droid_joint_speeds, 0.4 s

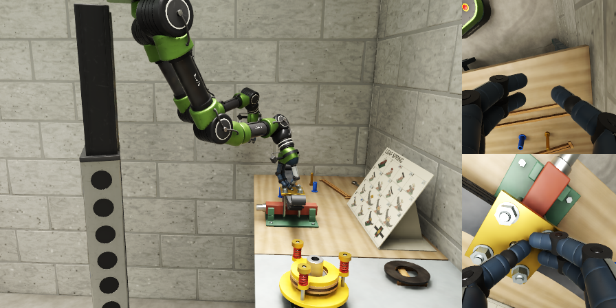R joints -29 23 68 -38 -95 -84, 568 -26 983, 0 3 -100, -36 93 3, 2, tips 0 -17 144, 12 -1 139, -12 5 141. L joints 24 24 81 -18 -71 -151, 605 481 1068, -2 -3 -100, 61 79 -3, 25, tips 0 22 146, 12 -21 146, -12 -21 146. Torso joints 830. Base. Camera -45 -1309 1435, 28 93 -23, 96 -28 1

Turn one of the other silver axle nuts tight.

[0.00, 0.00, 0.03, 0.00, -0.02, -0.02, 0.64, 0.000, -0.006, 0.001, 0.000, 0.047, 0.004, 0.000, 0.033, 0.004, 0.00, 0.01, -0.01, 0.00, 0.00, 0.00, 0.80, 0.000, 0.000, 0.000, 0.000, 0.000, 0.000, 0.000, 0.000, 0.000, 0.000, 0.000, 0.000, 0.000]
